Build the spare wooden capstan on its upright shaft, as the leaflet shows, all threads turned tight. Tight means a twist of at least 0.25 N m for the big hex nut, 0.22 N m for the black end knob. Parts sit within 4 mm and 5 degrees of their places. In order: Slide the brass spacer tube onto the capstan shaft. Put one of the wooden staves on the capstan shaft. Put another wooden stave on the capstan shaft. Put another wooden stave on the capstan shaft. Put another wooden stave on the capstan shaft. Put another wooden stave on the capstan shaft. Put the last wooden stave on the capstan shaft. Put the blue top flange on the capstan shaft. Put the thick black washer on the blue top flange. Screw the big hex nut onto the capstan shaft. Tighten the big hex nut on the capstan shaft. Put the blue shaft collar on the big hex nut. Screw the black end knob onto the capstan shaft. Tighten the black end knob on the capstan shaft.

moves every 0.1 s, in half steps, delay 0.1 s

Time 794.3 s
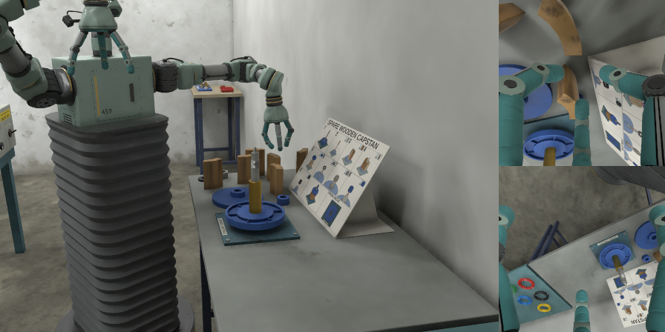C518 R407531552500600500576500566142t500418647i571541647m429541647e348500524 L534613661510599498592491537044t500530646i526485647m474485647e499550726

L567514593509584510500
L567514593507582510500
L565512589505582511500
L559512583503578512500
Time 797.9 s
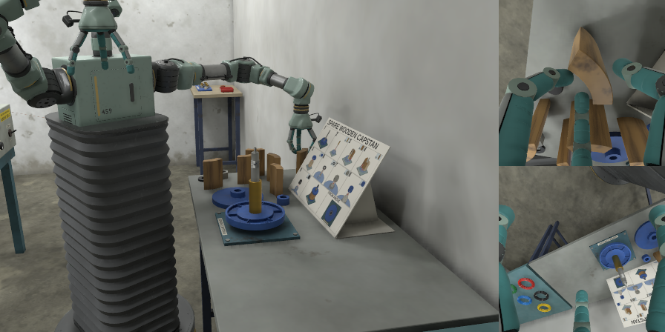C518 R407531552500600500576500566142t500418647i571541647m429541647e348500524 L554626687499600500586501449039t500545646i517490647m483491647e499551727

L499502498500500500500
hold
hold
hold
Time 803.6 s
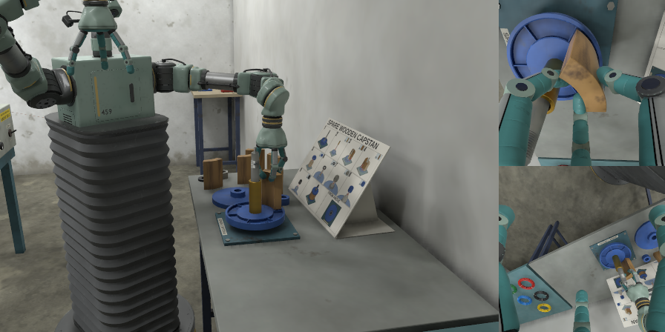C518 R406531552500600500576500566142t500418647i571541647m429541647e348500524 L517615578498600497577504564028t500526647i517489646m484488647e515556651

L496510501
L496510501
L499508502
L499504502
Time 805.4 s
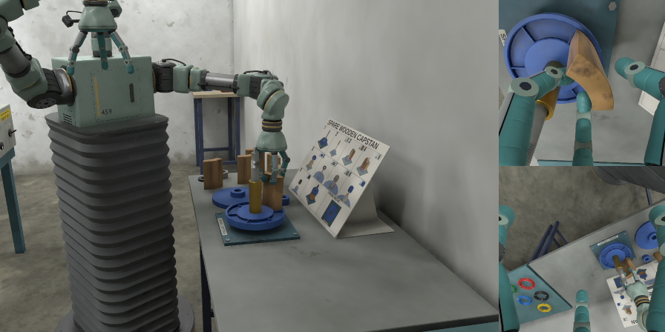C518 R406531552500600500576500566142t500418647i571541647m429541647e348500524 L517617578498600497577504564040t500548646i516492647m484492647e515557651

Li500499500
hold
hold
hold
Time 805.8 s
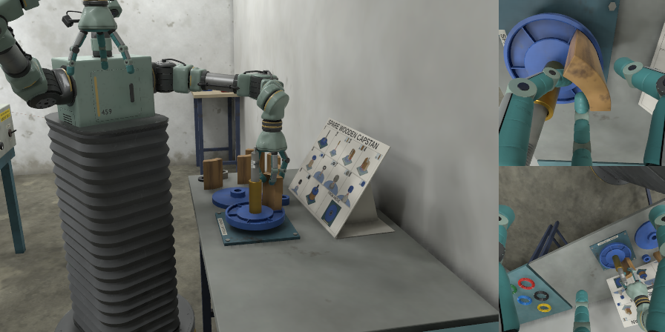C518 R406531552500600500576500566142t500418647i571541647m429541647e348500524 L517617578498600497577504564040t500546647i516490647m483490647e515557651

hold
hold
L499498502
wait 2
R488514489
R476532474
R461556453
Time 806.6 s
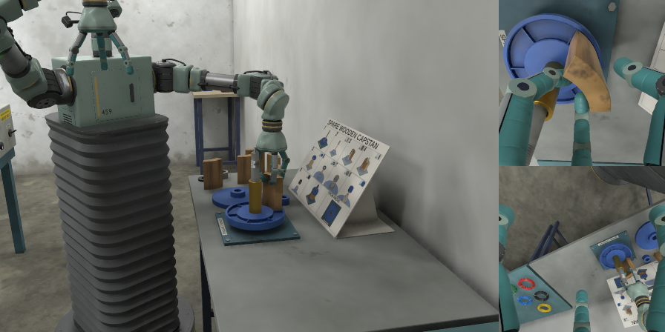C518 R405533550500600500576500565142t500418647i571541647m429541647e346502523 L517617579498600497577504564040t500546647i516490647m483490647e515557651

R449572440 L498496501
R442584429
R438590424
R438592424
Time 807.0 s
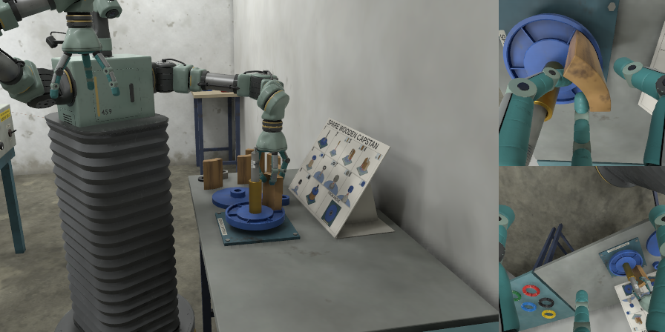C518 R396547538500600501576499565142t500418647i571541647m429541647e333513517 L517617579498600497577504564040t500546647i516490647m483490647e515557651

R440592424
R442590427
R445584433
R455570444
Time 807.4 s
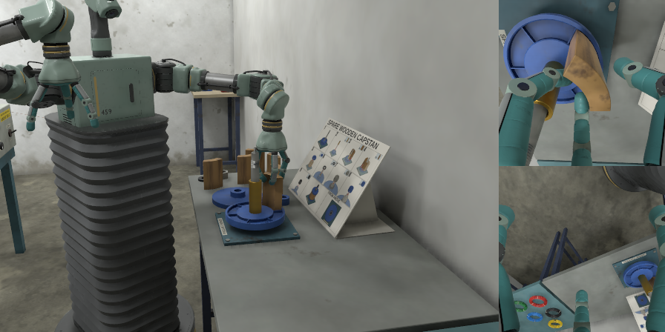C518 R386564524500600501576499566142t500418647i571541647m429541647e319525516 L517617579498600497577504564040t500546647i516490647m483490647e515557651

R465550458
R481528476
R491510492
hold
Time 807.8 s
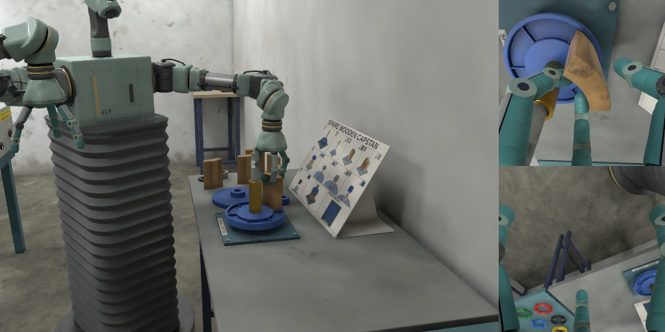C518 R381571518500600501575500566142t500418647i571541647m429541647e313530517 L517617578498600497577504564040t500546647i516490647m483490647e515557651

hold
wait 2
R499496504
R499494504
hold
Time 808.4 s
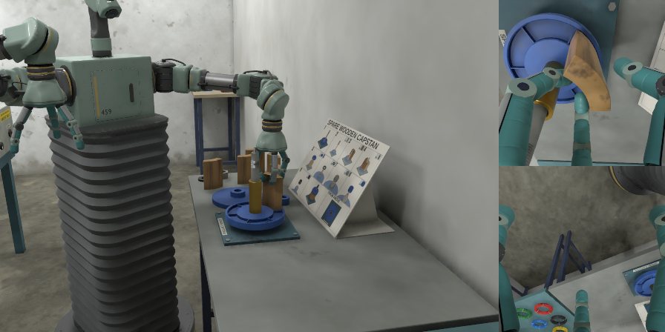C518 R381571518500600500576500565142t500418647i571541647m429541647e313530517 L517617579498600497577504564040t500546647i516490647m483490647e515557651

hold
hold
L494496500
L491492496
L490476495
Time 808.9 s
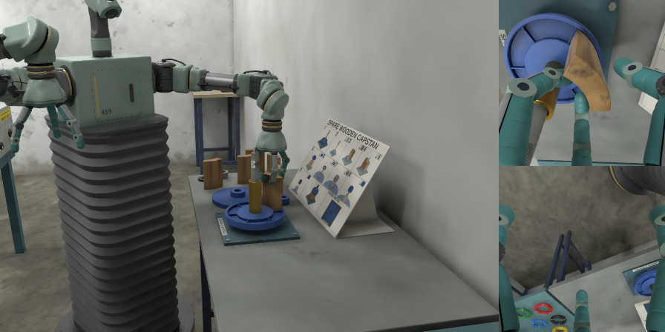C518 R381571519500600500576500565142t500418647i571541647m429541647e313530517 L516617578498600497577504564040t500546647i516490647m483490647e515557651

L497458497
L509446495501500498500
L524442491t500499500
L543440481503500497500
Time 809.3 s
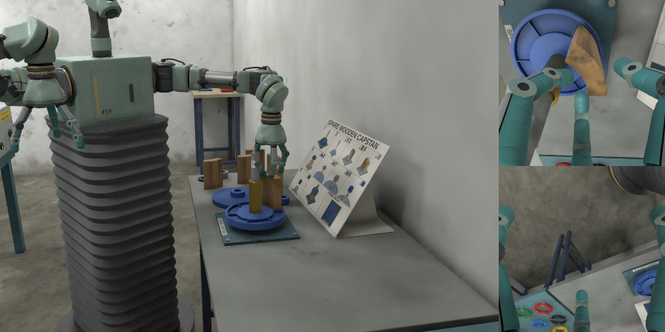C518 R381571519500600500576500565142t500418647i571541647m429541647e313530517 L518609577499600498577503564040t500546647i516490647m483490647e515552649

L557438473
L559444473503500497500
L550454477
L530470487
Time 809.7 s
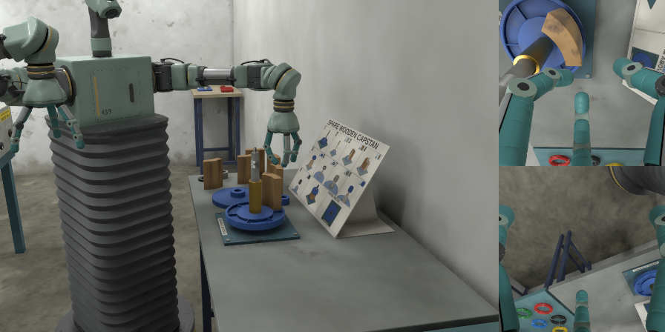C518 R381571518500600500576500565142t500418647i571541647m429541647e313530517 L528599572500600500577500564039t500545647i516490647m483490647e512546641

hold
hold
R499496504
hold
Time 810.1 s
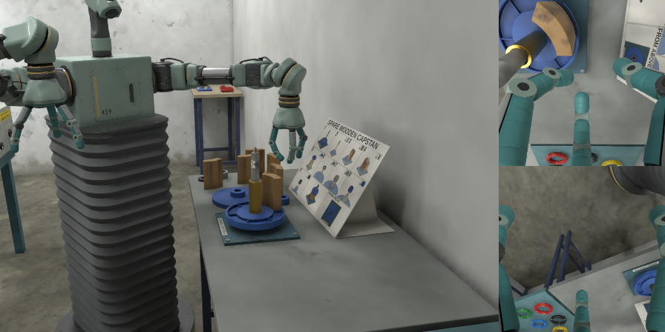C518 R381571519500600500576500565142t500418647i571541647m429541647e313530517 L529598571500600500577500564039t500545647i516490647m483490647e512545640

hold
hold
hold
L501500504
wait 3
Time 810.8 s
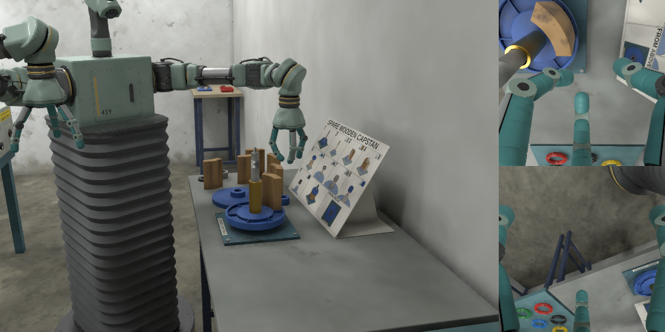C518 R381571519500600500576500565142t500418647i571541647m429541647e313530517 L530598571500600500577500564039t500545647i516490647m483490647e512546640

hold
B502496506
B504490517
B507483531
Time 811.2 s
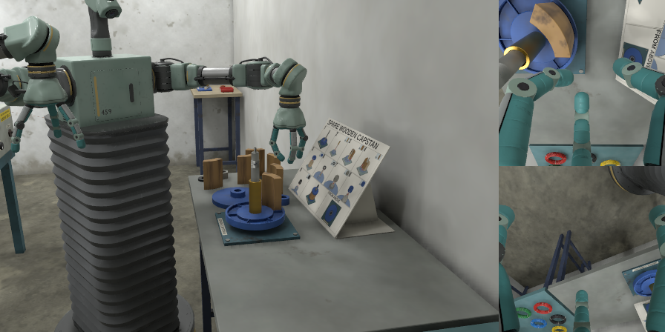C518 R383570518500600500574500567142t500418647i571541647m429541647e315530514 L531598573500600499576500565039t500545647i516490647m483490647e511546641

B511476542
B514469552
B517464561
B519461569
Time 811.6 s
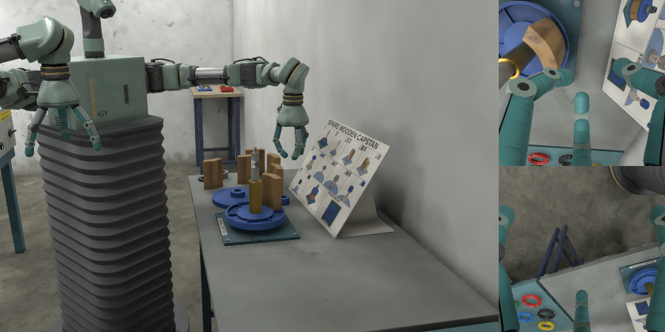C518 R396571507500600500563500577142t500418647i571541647m429541647e330530493 L534598584500600500565500576039t500545647i516490647m483490647e505546648

B521458574
B522456578
B522455579
B521456578
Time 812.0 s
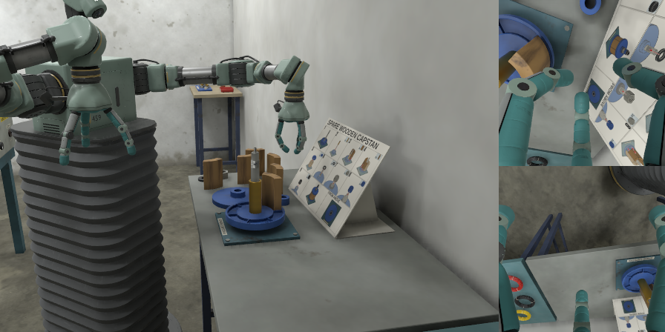C518 R420571495500600500544500590142t500418647i571541647m429541647e358530467 L536598601500600500546500589039t500545647i516490647m483490647e493546657

B521458575
B520460570
L499498504 B517464562
B514469554
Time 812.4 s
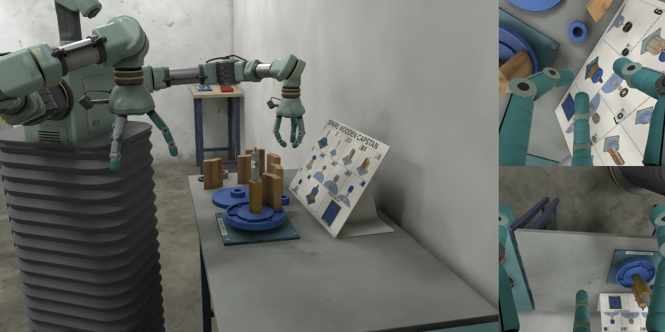C518 R443571488500600500525500597142t500418647i571541647m429541647e388530449 L535598616500600500527500596039t500545647i516490647m483490647e481546663

B511475544
B508482532
B505489519
B502496508
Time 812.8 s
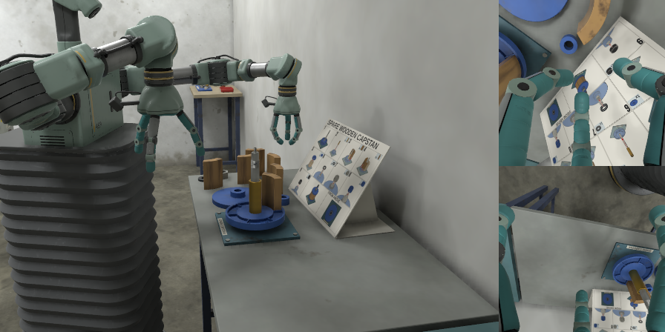C518 R454571487500600500515500599142t500418647i571541647m429541647e404530442 L533598624500600500517500599039t500545647i516490647m483490647e475546665

hold
hold
hold
hold
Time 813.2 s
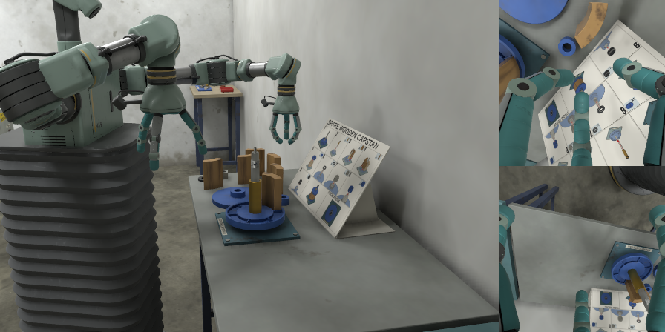C518 R454570489500600500515500599142t500418647i571541647m429541647e404530442 L533598625500600500517500599039t500545647i516490647m483490647e475546665

L499500502500504500500
L492508523500518500500
L485518550500536500500
L477530586500554500500
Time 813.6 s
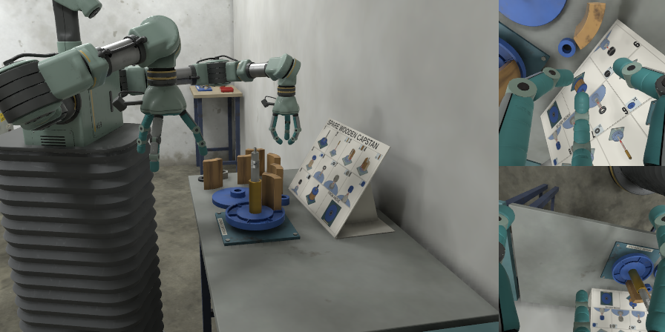C518 R455571488500600500515500599142t500418647i571541647m429541647e404530442 L532599628500600500526500597039t500545647i516490647m483490647e474547668

L473542610500566500500
L470548625500572500500
L469552630500572500500
L468550628500572500500
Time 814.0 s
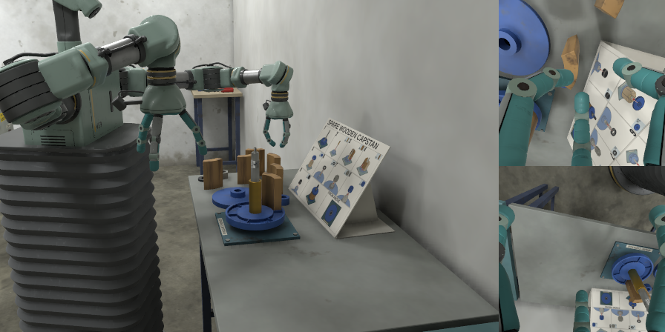C518 R454570488500600500515500599142t500418647i571541647m429541647e404530442 L528608648500600500563500578039t500545647i516490647m483490647e466556683

L471548617500570500500
L477544588500560500500
L485540556502544499500
L491526526502524499500
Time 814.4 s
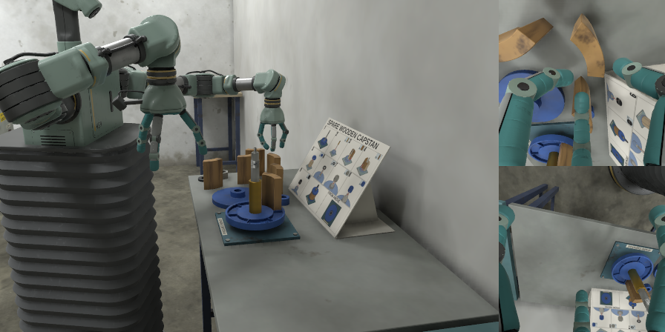C518 R454570488500600500515500599142t500418647i571541647m429541647e404530442 L524616665500600500587500549039t500545647i516490647m483490647e458562692

hold
hold
L498496501
hold
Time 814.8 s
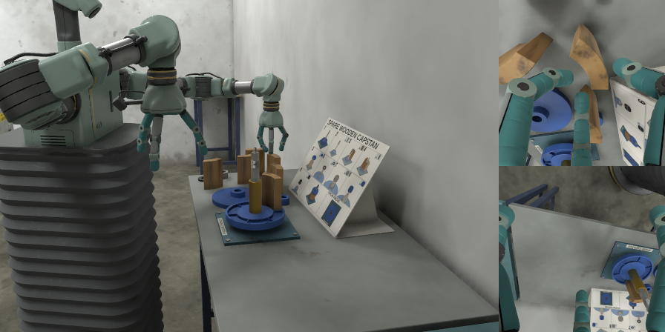C518 R455571488500600500515500599142t500418647i571541647m429541647e404530442 L524618666500600500589500546039t500545647i516490647m483490647e458563692

L498498501
L498508501
L497518503498500501500
L497526503
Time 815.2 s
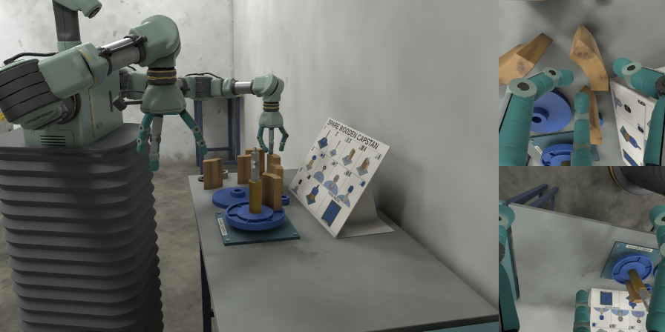C518 R455571488500600500515500599142t500418647i571541647m429541647e404530442 L524620667500600500589500546039t500545647i516490647m483490647e458564692

L499528502
L501526502
L502520501
L502512501
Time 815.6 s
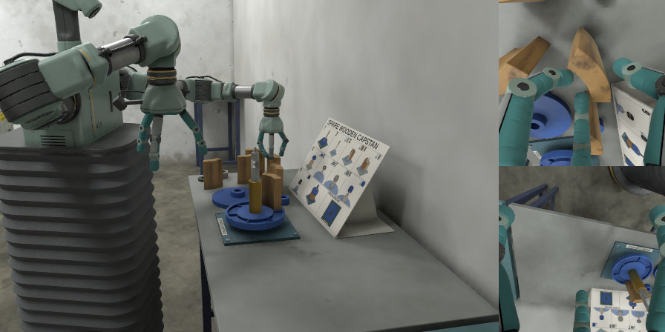C518 R455571488500600500515500599142t500418647i571541647m429541647e404530442 L524625667500600500589501546039t500545647i516490647m483490647e458567692

L502506501
hold
hold
hold
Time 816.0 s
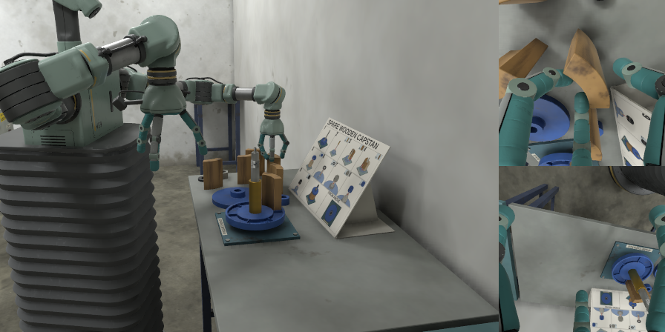C518 R455571488500600500515500599142t500418647i571541647m429541647e404530442 L525626667500600499589501546039t500545647i516490647m483490647e458568691

Lt500489500
Lt500484500
Lt500484500
Lt500488500
Lt500491500
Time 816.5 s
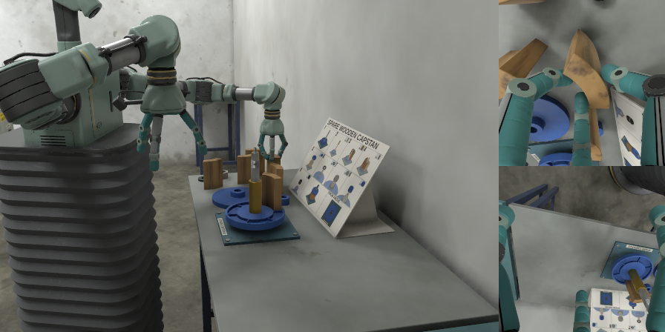C518 R455571488500600500515500599142t500418647i571541647m429541647e404530442 L525626667500600500589500546030t500530647i516490647m483490647e458568691

Lt500487498
Lt500484496i501503500m500503499
Lt500482495i501505500m500505499
Lt500482493i501508499m500508498
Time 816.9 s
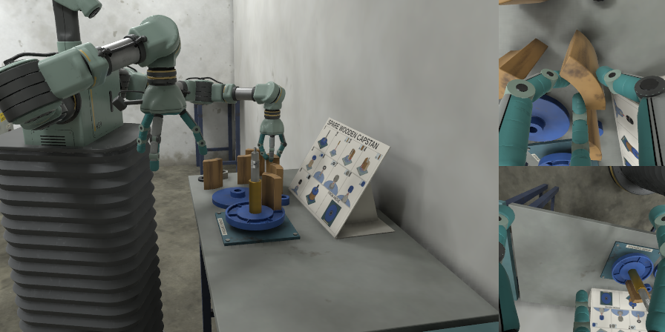C518 R455571488500600500515500599142t500418647i571541647m429541647e404530442 L525626667500600500589500546029t500525648i516487647m484487647e458567691

L498498501t500483492i501512498m500512497
Lt500485492i501514497m501515497
hold
hold
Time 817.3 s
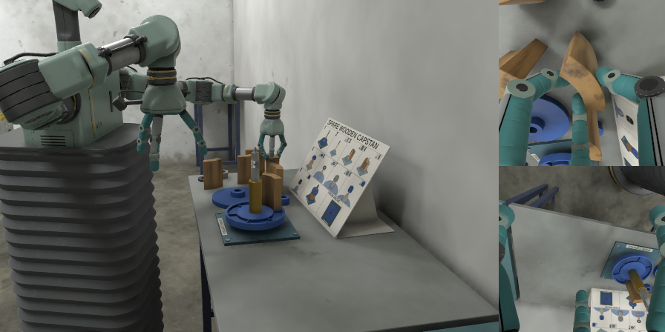C518 R455571488500600500515500599142t500418647i571541647m429541647e404530442 L525626668500600500589501546028t500526647i517489647m484488647e458568691

L498472499500502500500
L498442499500504500500
L499402496499508498500
L499376490500514500500
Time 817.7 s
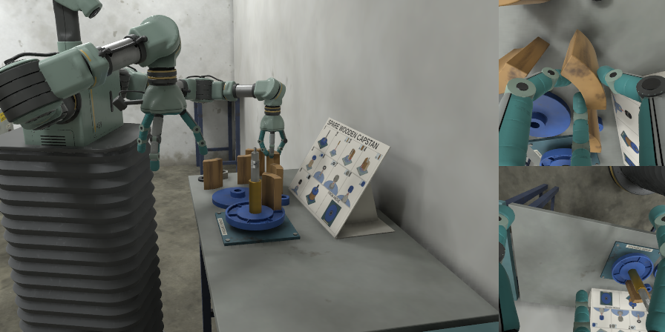C518 R455571488500600500515500599142t500418647i571541647m429541647e404530442 L525618667500600500590501544028t500527647i517490647m484489647e458564692

L502364470500520500500
L504368449500524500500
L509392422502524499500
L513418401502524499500
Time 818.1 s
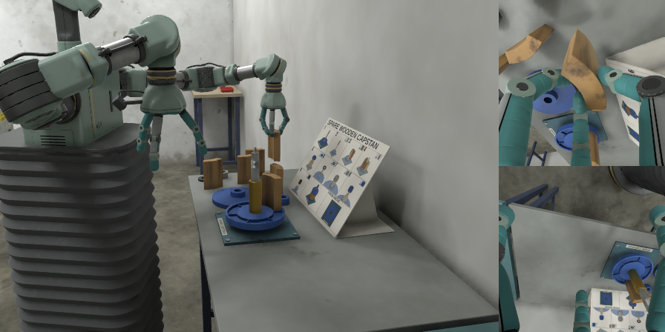C518 R454570488500600500515500599142t500418647i571541647m429541647e404530442 L526596660500600500595500532028t500527647i517490647m484489647e462552688

L517450379500526500500
L517474366500526500500
L519496357500526500500
L518508355500524500500
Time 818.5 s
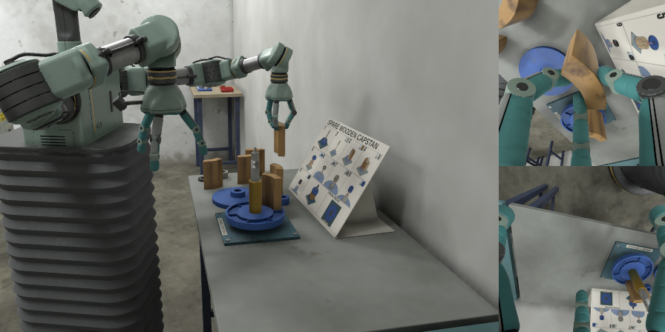C518 R455571488500600500515500599142t500418647i571541647m429541647e404530442 L530590637500600500599500516028t500527647i517490647m484489647e471548674

L518514353500524500500
L518516355500524500500
L518514355500524500500
L517514356500524500500
